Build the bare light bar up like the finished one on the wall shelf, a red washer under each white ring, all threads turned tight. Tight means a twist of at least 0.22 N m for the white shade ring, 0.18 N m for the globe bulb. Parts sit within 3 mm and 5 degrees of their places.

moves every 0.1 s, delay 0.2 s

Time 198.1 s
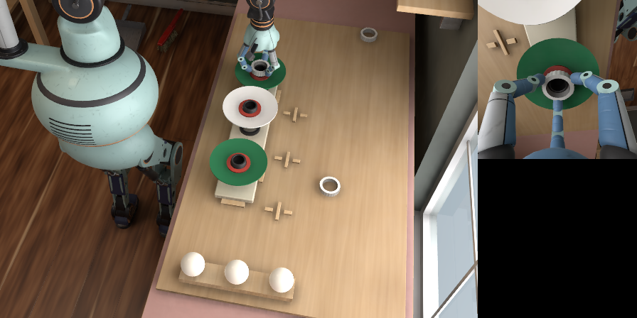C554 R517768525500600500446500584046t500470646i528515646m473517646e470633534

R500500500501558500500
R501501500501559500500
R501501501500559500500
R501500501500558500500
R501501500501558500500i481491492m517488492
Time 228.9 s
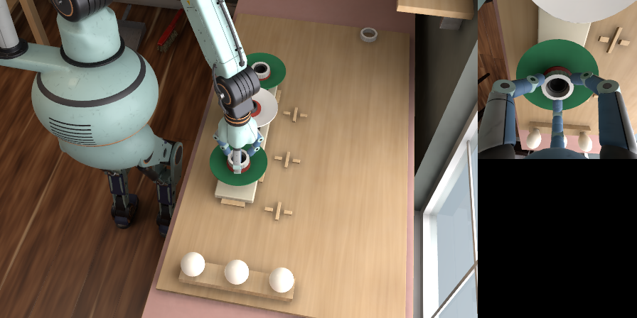C554 R501768447500600500584500446047t500469646i528516646m473516645e465637488

R500501499501559500500
R500501499501558500500
R500500499500558500500
R500501500500558500500
R500501500500558499500
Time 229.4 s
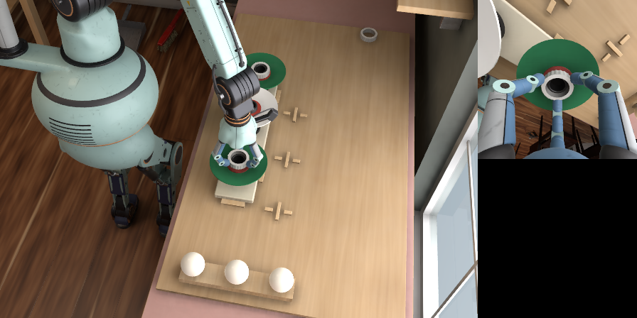C554 R501768447500600501480501402047t500469646i528515646m473516645e465638488

R500500499500558500500
R500500499500559500500
R500501499500559500500
R499501499500558500500
R500500500500558500500
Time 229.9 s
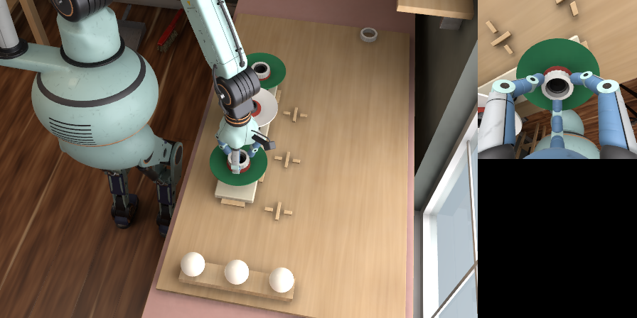C554 R501768447500600500408500462047t500469646i528515646m473516645e465638488

R500501500500555500500t500517494i479487491m522489491
R499501500500535499500t500506499i492495498m508496498
R499500500500511500500t500499500i501500500m499500500
R500500500500490500500t500497500i503501500m498501500
R500500500500475500500t500496500i504502500m497502500
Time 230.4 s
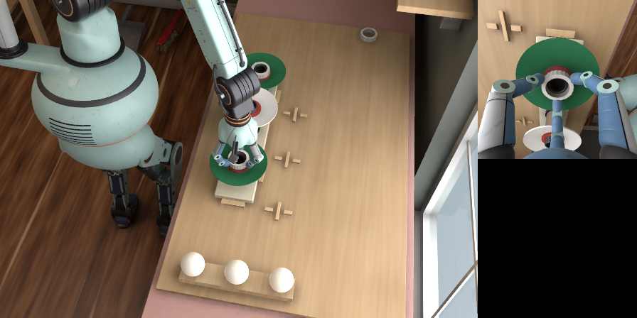C554 R501768447500600500421501562048t500468646i528516646m472516646e465638488

R500500500500459500500t500497500
R500500500500448500500i502502500
R500499500500443500500t500498500i502502500m498501500
R500499500499441500500m498501500
R500499499499441500500t500498500
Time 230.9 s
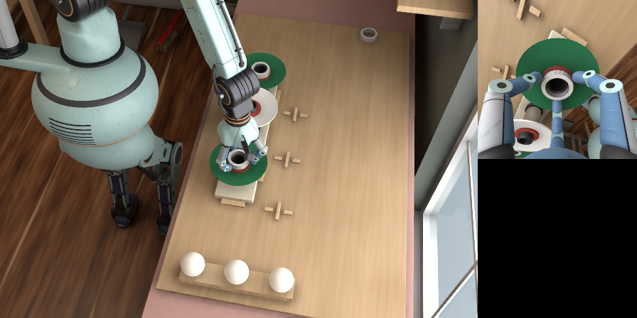C554 R501768447500600500401500512057t500463646i532518646m469518646e465638488

R500500500500443500500
R500500500500443500500m499501501
R500500500500441500500
R500500500499440500500
R500500500499441500500
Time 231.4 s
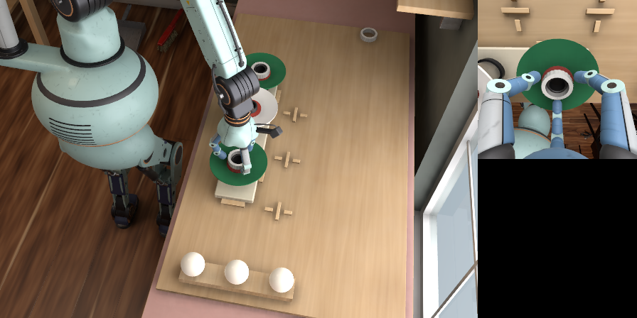C554 R501768447501600500444500417061t500461646i533519646m467519646e465637488

R500500500500442501500
R500500500500442501500
R500500500500441500500
R500500500499442500500
R500500500499442500500
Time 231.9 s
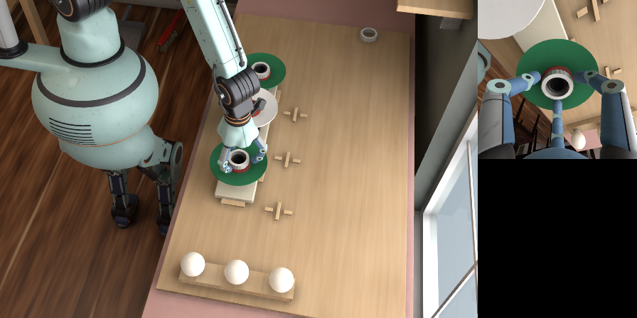C554 R501768447500600500549500413061t500461646i533519646m466520647e465638488

R500500500500442500500
R500500500500442500500
R500500500500441500500
R500500500499442501500
R500500500499442501500
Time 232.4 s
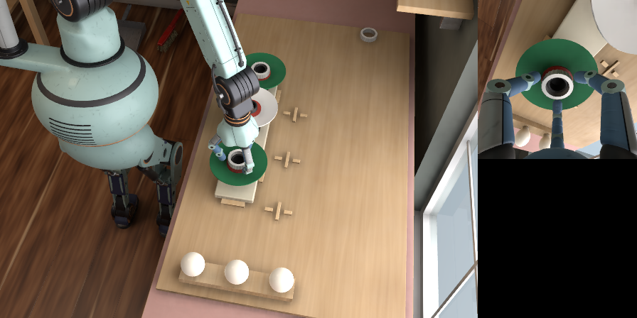C554 R501768447501600500600499504061t500461646i533519646m466520647e465637488

R500500500500442500500
R500500500500441500500
R500500500499441500500
R500500500499442500500
R500500500500442500500
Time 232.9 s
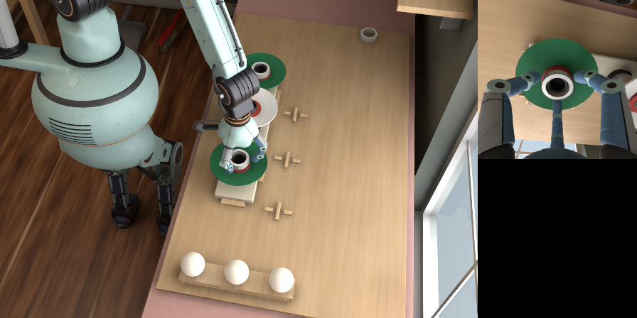C554 R501768447500600500542500591061t500461646i533519646m466520647e465637488

R500500500500446500500
R500500500500466500500
hold
R500500500500498500500
hold
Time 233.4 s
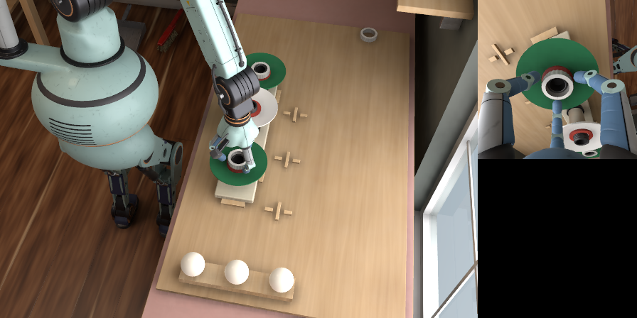C554 R501768447500600500454500589061t500461646i533519646m466520647e465637488

hold
R500500500500501500500t500504501i496498501m505497500
R500500500500504500500
R500500500500514500500t500505500i496498500m505497500
R500501500500526500500t500506500i495497500m505497500
R500501500500541500500t500508498i490494497m510495497
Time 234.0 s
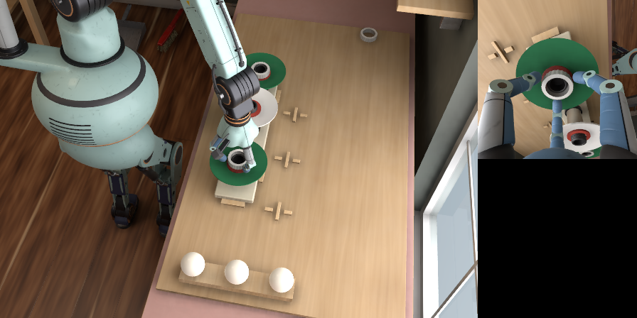C554 R501768447500600500452500588055t500464647i531518647m469518647e465637488

R500500500500553500500t500517494i479488491m521487491
R500501500500558500500t500524490i471483484m529482484
R500500500500559500500t500521492i474485487m526484487
R500500500501559500500t500518493i476487489m523485489
R500500500501558500500i477487490m522486490
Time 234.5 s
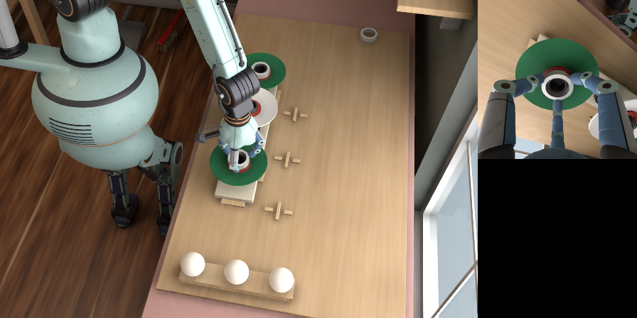C554 R501768447500600500528500596047t500469646i528516646m473517646e465638488

R500500500500558500500t500517494i478488490
R500500500500558500500m522487490
R500500499500558499500
R500500499501558499500
R500500500501559499500
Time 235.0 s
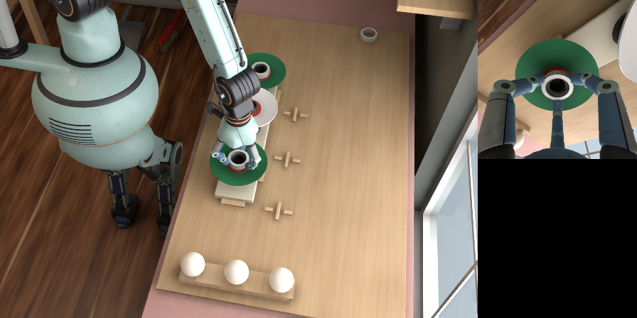C554 R501768447500600500598500518047t500469646i527516646m473516646e465638488

R500500499500558500500
R500500499500558500500
R500500499500558499500t500516494i478488491m520486491
R500500499500558499500
R500500500501558500500
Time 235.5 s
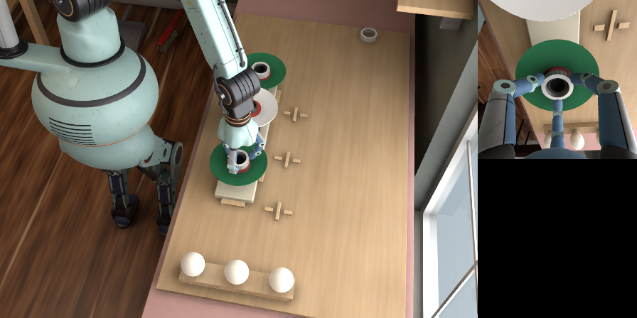C554 R501768447500600500561500421047t500469646i528516646m473516646e465638488

R500500500501558500500t500518493i478488490m522487490
R499500500500559499500
R499500500500559499500
R500500500500558500500
R500500500500558500500
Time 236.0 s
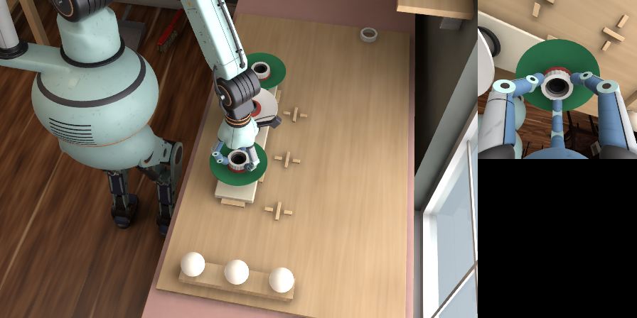C554 R501769447500600500458500409047t500468646i527516646m473516646e465638488

R500500500500558500500i477488489
R500500500500559500500
R500500500500558500500
R500500500500559499500t500518493m523486489
R500500500500554499500t500514495i482490493m518489493
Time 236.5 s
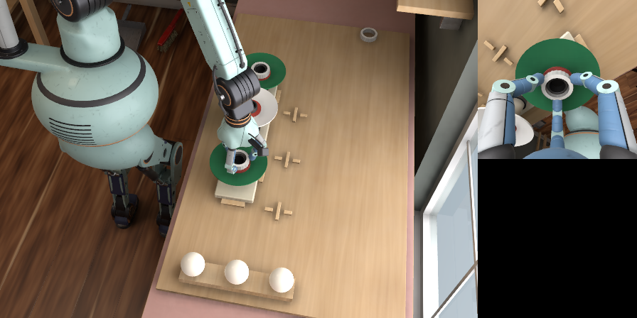C554 R501769447500600500400500495047t500468646i527516646m472516646e465638488

R500499500500535500500t500505499i494497498m506496498
Rt500499500i501500500m499500500
R500500500500491500500t500497500i503502500m498502500
R500500500500474500500t500495500i504502500m496502500
R500500500500458500500t500494500i505503500m495503500
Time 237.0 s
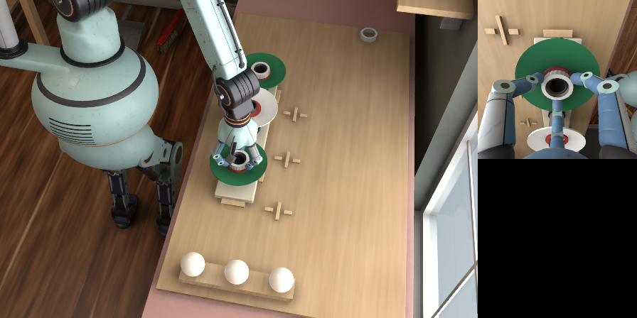C554 R501769447500600500424500565050t500467646i528517646m471517646e465638488

R500500500499447500500t500496500i504502500m496502500
R500500500499443500500m498501500
R500500500500442500500
R500500500500441500500
R500500500499442500500
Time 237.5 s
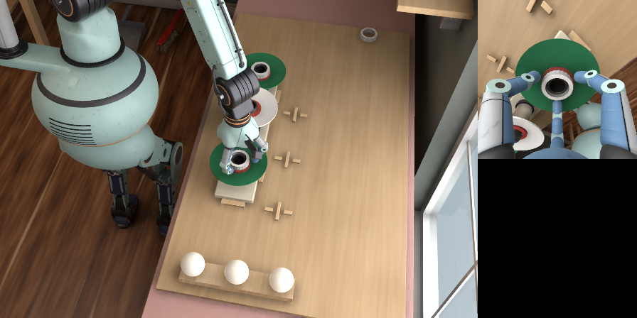C554 R501769447501600500400500492062t500461646i533520646m466519646e465638488

R500500500499441500500
R500500500500442501500
R500500500500442501500
R500500500500441500500
R500500500500441500500
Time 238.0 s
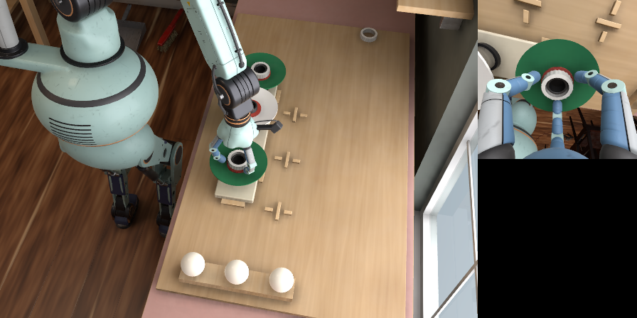C554 R501769447500600500462500408062t500461646i534520646m466519646e465638488

R500500500500441500500
R500500500499442500500
R500500500499443500500
R500500500500442500500
R500500500500442501500
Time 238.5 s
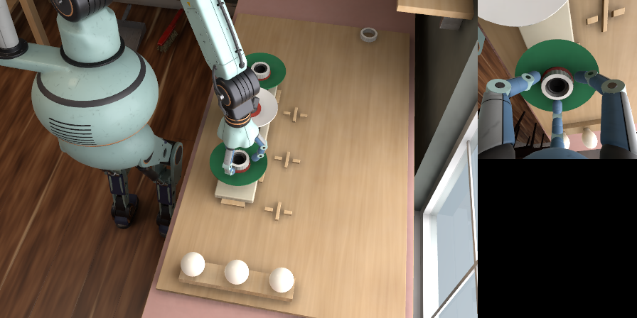C554 R501769447500600500565500424062t500461646i534520646m466519646e465638488

R500500500499441501500
R500500500500441500500
R500500500500441500500
R500500500500441500500
R500500500499442500500
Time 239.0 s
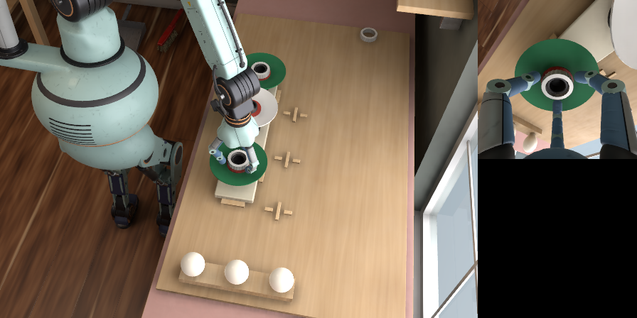C554 R501769447500600500597500523062t500461646i534520646m466519646e465638488

R500500500499443500500
R500500500499442500500
R500500500500441500500
R500500500500441501500
R500500500499446500500
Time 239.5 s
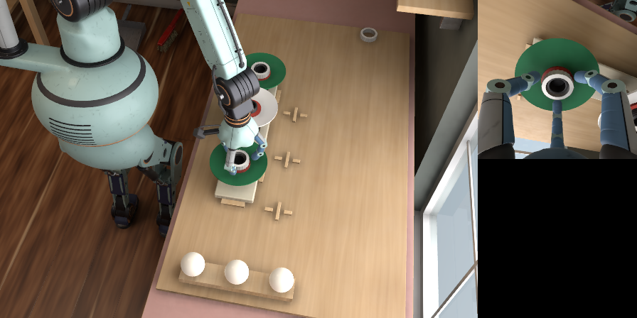C554 R501769447501600500524500597062t500461646i534520646m466519646e465638488

R500500500499465500500
hold
hold
hold
R500500500500501500500t500504500i496498500m504498500
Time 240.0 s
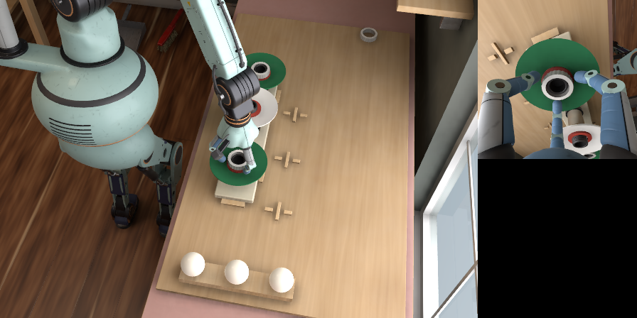C554 R501769447500600500451500587062t500461646i534520646m466519646e465638488

R500500500500504500500
R500500500501514500500t500504500i496498500m504498500
R500500500501526500500t500504500i496497500m504498500
R500500500500541500500t500504500m504498500
R500500500500552500500t500504500i496498500m499500500
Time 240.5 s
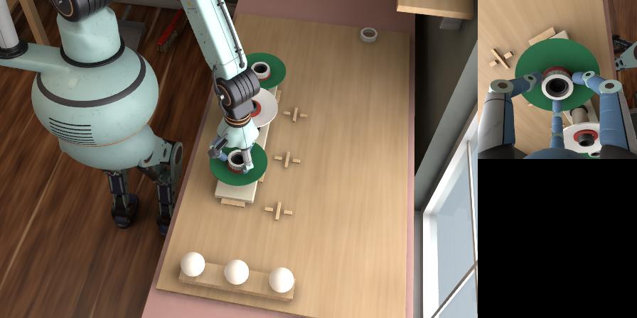C554 R501769447500600500465500594053t500465646i530518646m470517646e465638488

R500500500500557500500t500510497i486492495m514491495
R500501500500559500500t500521492i473485487m527484487
R500501500500559500500t500525489i469482482m532481482
R500500500501557499500t500521491i472485485m528483485
R500500500501557499500t500519492i474487487m525485487
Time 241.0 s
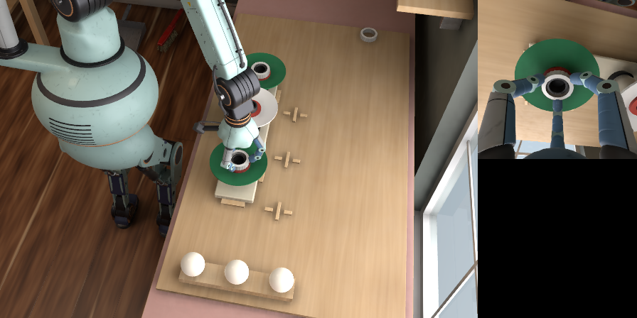C554 R501769447500600500560500580046t500469646i527515646m473516646e465638488

R500500500500558500500t500517493i476488489m523486489
R500500500500559500500t500516494i477488490m522486490
R500500500501558500500i477489490m521486490
R500500499501558500500m521487490
R500500499500558500500
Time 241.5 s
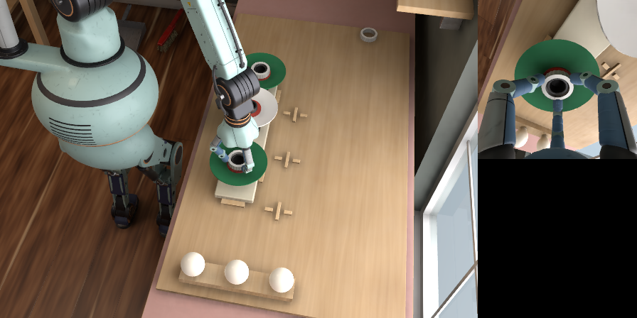C554 R501769447500600500600500496046t500469646i527515646m473516646e465638488

R500500500500559499500
R500500500500558499500t500516494
R500500499500558500500i478489490
R500500499500558500500
R500500499500559499500
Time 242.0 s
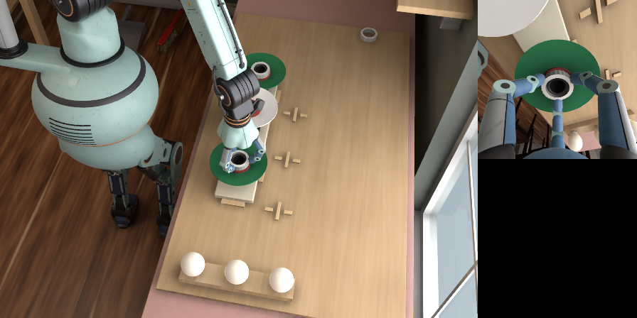C554 R501769447500600500533500406046t500469646i527515646m473516646e465638488

R500500499500558499500
R500500500501558499500t500517494i477489490m522487490
R500500500501559500500
R500500499500559500500
R500500500500558500500
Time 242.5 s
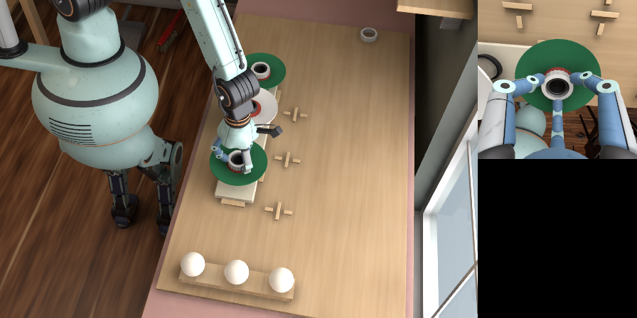C554 R501769447500600500440500420046t500469646i527515646m473516646e465638487

R500500500500558500500
R500500500500558500500
R500500500500558500500
R500500500500555500500t500513495i483492493m517490493
R500500500500534500500t500504499i494497498m506496498
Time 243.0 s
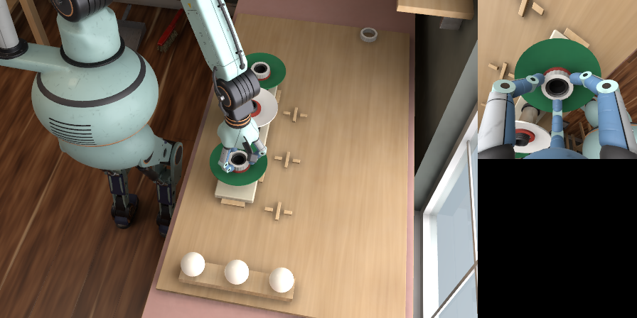C554 R501769447500600500404500527046t500469646i527515646m473516646e466638487

Rt500499500i501500500m499500500
R500500500500491500500t500497500i502501500m497501500
R500500500500475500500t500495500i504502500m496502500
R500500500499460500500t500494500i505503500m495503500
R500500500499449500500i504503500
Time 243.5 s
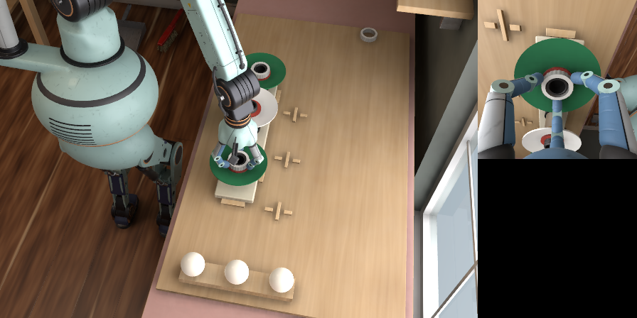C554 R501769447500600500416500555051t500466646i529516646m470517646e465638487

R500500500500444500500
R500500500500444500500
R500500500500443500500t500500501
R500500500500443500500
R500500500500444500500
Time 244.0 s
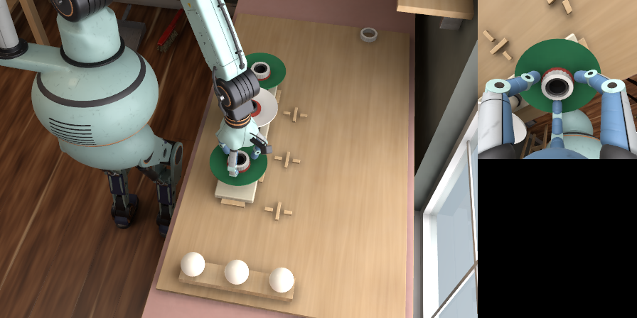C554 R501769447500600500408500462062t500461646i534519646m466519646e465638487

R499500500499443500500
R500500500499444500500
R500500500500444500500
R500500500500444500500
R500500499500444500500
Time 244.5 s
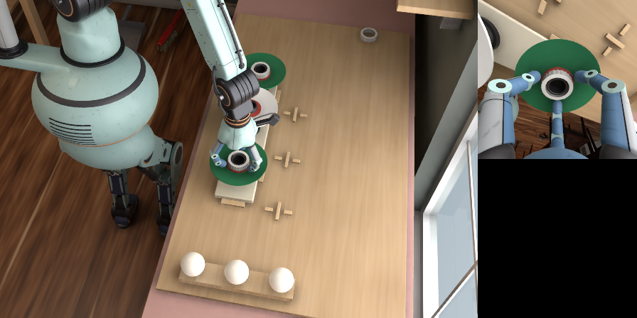C554 R501769447501600500489500401062t500461647i534519646m466519646e465638488

R500500500499444501500
R500500500499443500500
R500500500500444500500
R500500500500448500500
R500500500500467500500
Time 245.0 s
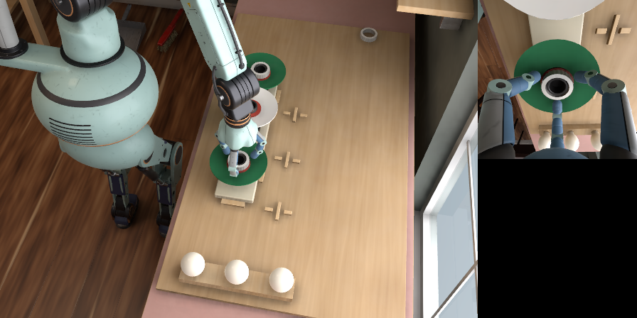C554 R501769447501600500581499441062t500461647i534519646m466519646e465638487

R500500500500488500500
hold
hold
R500500500500501500500t500506500i496498501m505498501
R500500500500504500500i492495501m508496501
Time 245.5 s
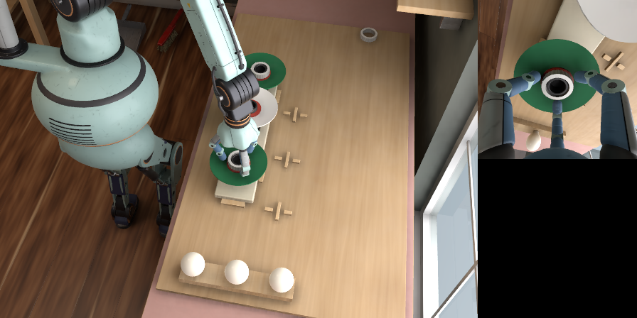C554 R501769447501600500597499478062t500461647i534519646m466519646e465638487

R500500500500514500500t500506499i496498500m504498500
R500500500500526500500t500505500i495497500m505497500
R500500500500536500500t500506498i492496497m507495497
R500500500500542500500t500516494i479489491m520488491
R500500500500544500500t500525489i469483483m530482483
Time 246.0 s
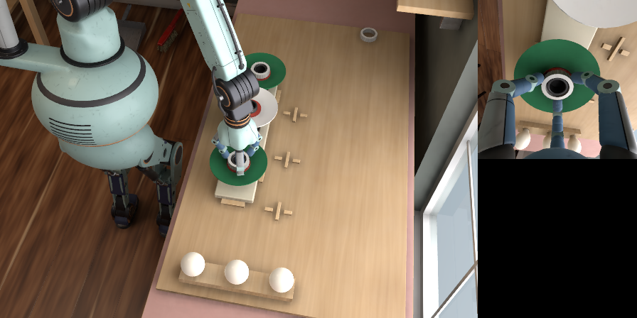C554 R501769447501600500587500452050t500467647i529516647m472517647e465638487

R500500500500545500500t500523490i471484485m528484485
R500499500501545500500t500522491i472485486m527484486
R500499500501544500500t500521492m526485487
R500499499500535500500i473485487
R500499499500525500500
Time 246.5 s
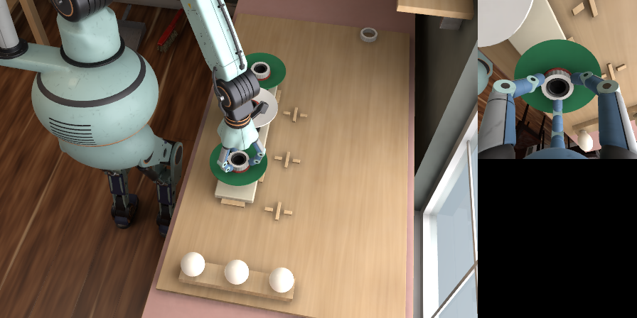C554 R501770447500600500523500403046t500469646i528516646m473516646e466639487

R500499500500521499500
R500499500500520500500
R500499499500519500500
R500499499500520500500
R500499500500520500500t500521492i474486488m525486488
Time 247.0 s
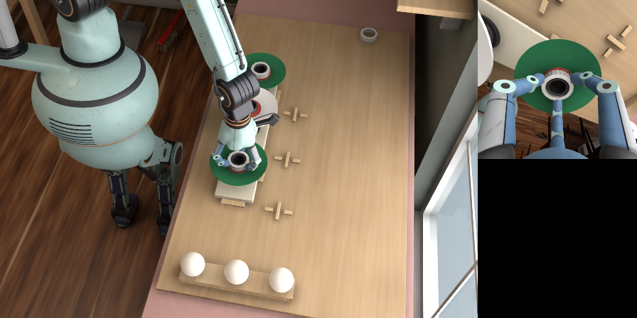C554 R501770447500600500477500403046t500469646i527516646m473516646e466639487

R500499500500520500500
R500499500500520500500
R500499499500520500500
R500499499500520500500
R500499499500520499500
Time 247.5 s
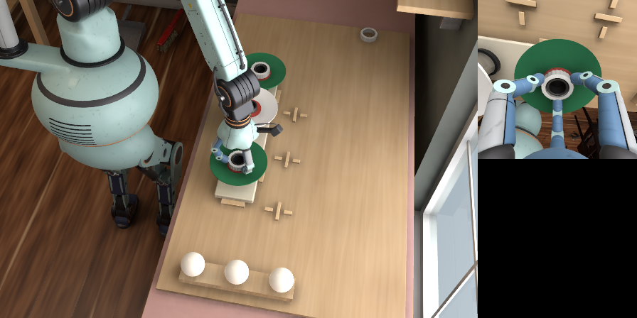C554 R501770447500600500443500418047t500469646i527516646m473516646e466639487

R500499499500520499500
R500499499500520500500
R500499499500520500500
R500499499500520500500
R500499499500515500500t500520492i473488488m523484489
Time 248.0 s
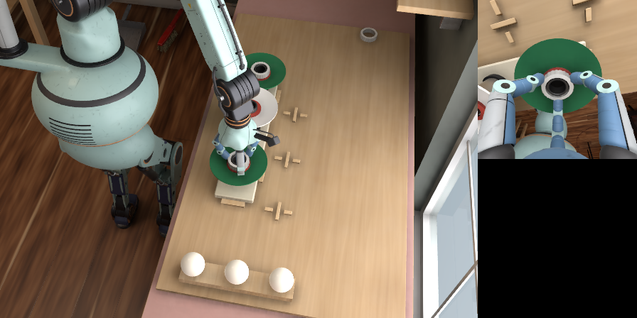C554 R501770447500600500417500445047t500469646i528515646m474517646e466639487

R500499499500510500500
R500500499500497500500i472490488m520482489
hold
Ri471491488
hold
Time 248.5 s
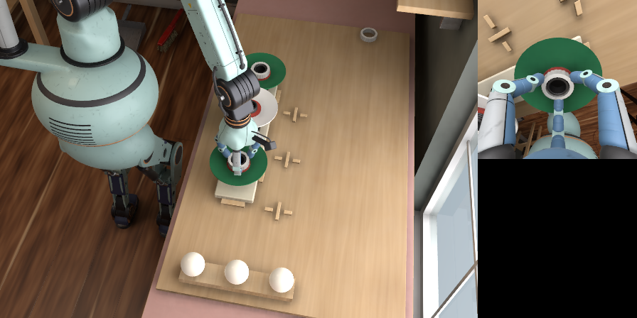C554 R501770448500600500411500455047t500468646i529514646m475517646e466639487

hold
Rt500511496i484494494m512490495
Rt500501500i498499500m501499500
R500500500t500498500i502501500m499501500
Rt500496500i503502500m497502500
Rt500493500i506504500m493503500
Rt500493500i505505500m492503500
Rt500496500i503504500m494502500
Ri501502500
R500497500t500496500i503502500m496502500
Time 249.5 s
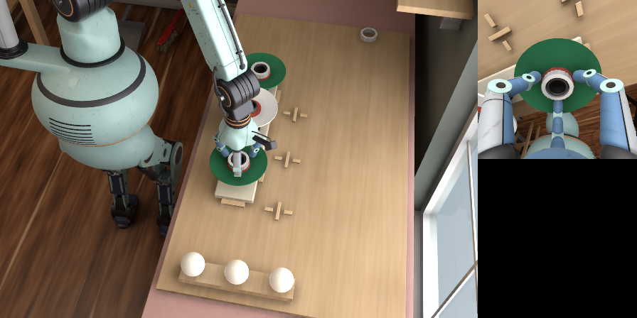C554 R501770447500600500411500455061t500461646i534518647m468520646e466639487

R499492499500499500500i503502500
R498484496500496500500t500497500
R496476491500490500500
R493475482500481500500
R489483470500470500500
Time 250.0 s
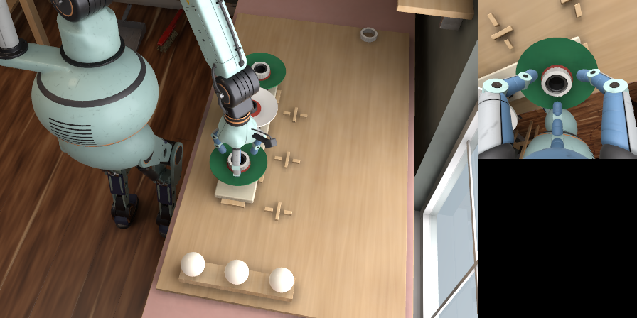C554 R501766447500600500412500453071t500456646i538521647m462522646e464637488

R486493462500463500500
R484500459500459500500
R484504459499457500500
R484505459499456501500
R484505458499456501500
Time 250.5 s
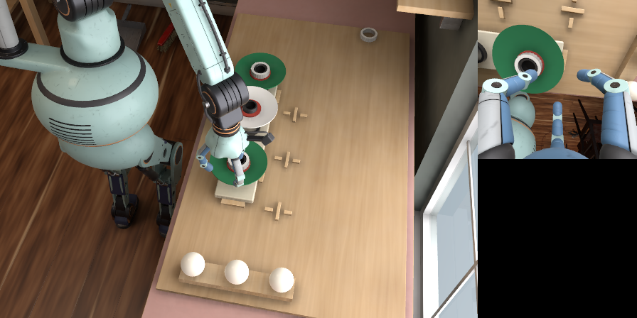C554 R495759431501600501451501413072t500456646i538522646m462522646e458636481

R484505459500457500500
R484505459500457500500
R484505459499457500500
R484505459499457500500
R484505460499458500500
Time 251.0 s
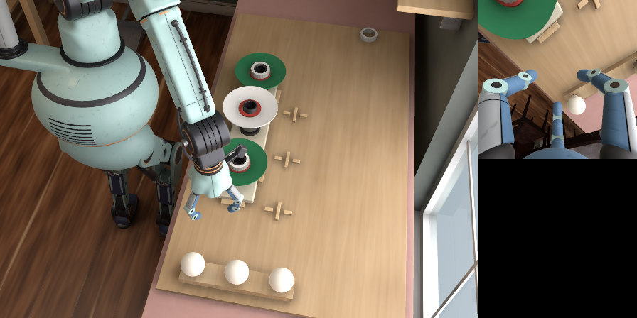C554 R486762408500600501529501404072t500456646i538522646m462522646e453644467

R485505461499459500500
R486505464499462500500
R489504471500469500500
R493503481500479500500
R496502490499489500500
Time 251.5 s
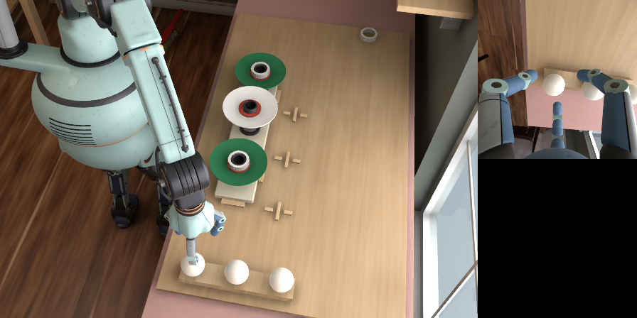C554 R477764387500600501588500452072t500456646i538522647m462522646e448655454

R498500496499495500500
hold
hold
R501507500
R502515500
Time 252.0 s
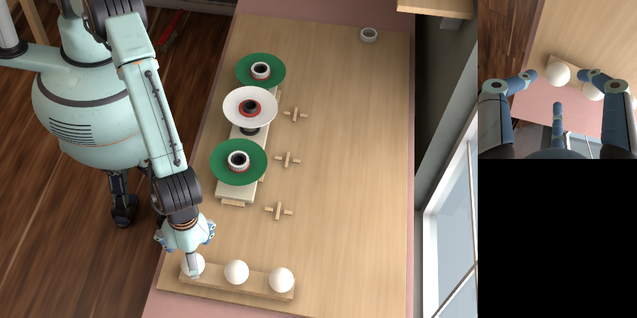C554 R475765381500600500596500472072t500456646i538522646m462522646e447659451

R502523500
R501524499
R500521500
R500515500
R500507500
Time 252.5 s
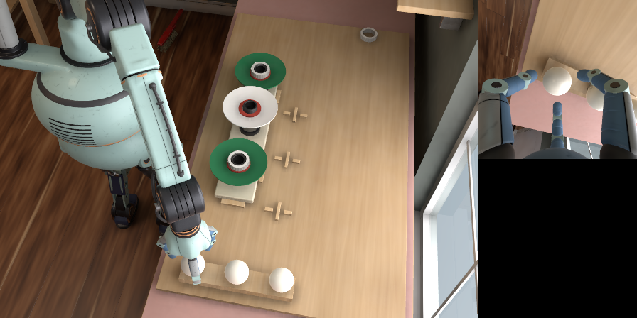C554 R476774381500600501596500472072t500456646i538522646m462522646e448664449

hold
R500500500
Rt500512500i490494500m510494500
hold
Rt500512500i490494500m510494500
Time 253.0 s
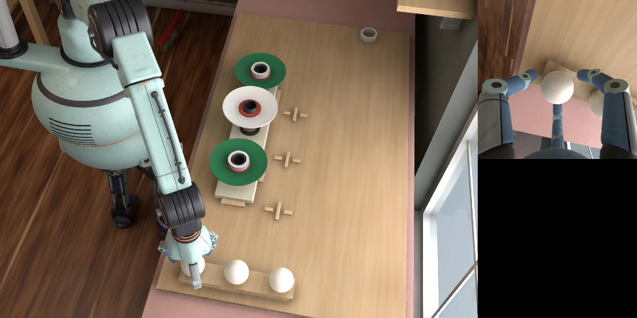C554 R476777381500600500596500472071t500456646i538522647m462522646e448666448

Rt500504499i494497499m505497499
Rt500513495i482490493m517490493
Rt500523490i471483484m529483485
Rt500525490i469482483m531482484
Rt500524490
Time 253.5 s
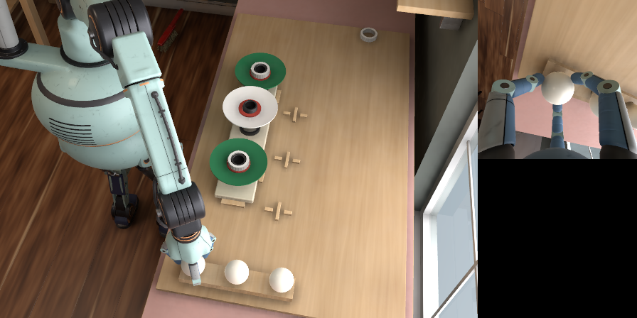C554 R476777381500600500596500472049t500468646i529516646m471517646e448666448

Ri470483484
Rm529483485
Ri471483485
R500496500
R500489500
R501480502500498501500
R502471506500494501500
R506471516500484500500
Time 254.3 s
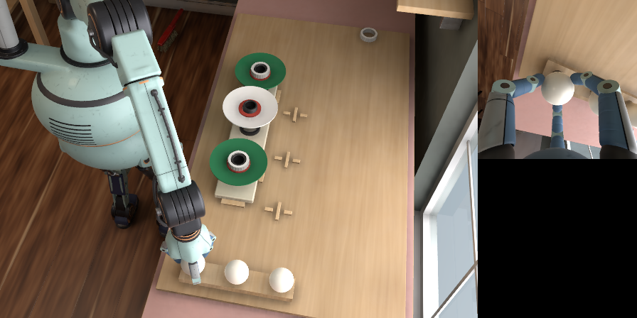C554 R476776381500600500596500472047t500469646i528516646m472516646e448665448

R512478530500469500500
R516484540500459500500
R517486544500455500500
R517487544500454500500
R517487545501453501500
